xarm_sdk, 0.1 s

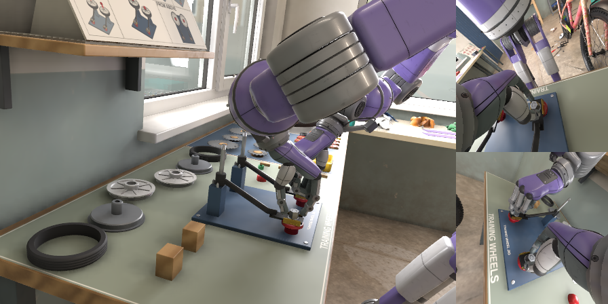R 294 -74 56, 0 -1 -100, 64 77 0, 12, tips 15 28 124, 15 66 125, 7 45 64, -10 42 57. L 296 73 57, 1 0 -100, 94 34 1, 13, tips 16 -27 124, 15 -66 125, 7 -45 64, -10 -42 58. Base. Camera 231 756 349, 29 -92 -27, -94 -33 10
right.set_servo_cartesian([294.4, -74.2, 56.0, -179.9, 0.3, 140.3])
right.set_gripper_position(108)
right.move_thumb(14.7, 28.3, 123.7)
right.move_index(15.0, 66.1, 125.3)
right.move_middle(6.9, 45.0, 64.2)
right.move_ring(-9.8, 42.0, 57.2)
left.set_servo_cartesian([295.9, 72.9, 57.1, 179.6, -0.1, 110.1])
left.set_gripper_position(112)
left.move_thumb(15.6, -27.5, 123.7)
left.move_index(15.1, -65.5, 125.2)
left.move_middle(6.8, -44.8, 63.6)
left.move_ring(-9.9, -41.8, 57.5)
base.move(0.0, 0.0, 0.0)

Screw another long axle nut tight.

right.set_servo_cartesian([295.7, -75.2, 57.2, -180.2, -0.1, 164.9])
right.set_gripper_position(134)
right.move_thumb(14.7, 25.6, 124.6)
right.move_index(14.9, 68.1, 125.2)
right.move_middle(6.4, 43.9, 70.0)
right.move_ring(-9.8, 41.1, 62.8)
left.set_servo_cartesian([296.2, 73.4, 57.8, 179.7, 0.4, 134.6])
left.set_gripper_position(131)
left.move_thumb(14.8, -25.8, 124.5)
left.move_index(14.6, -67.7, 125.5)
left.move_middle(6.8, -42.7, 68.9)
left.move_ring(-9.9, -39.8, 63.6)
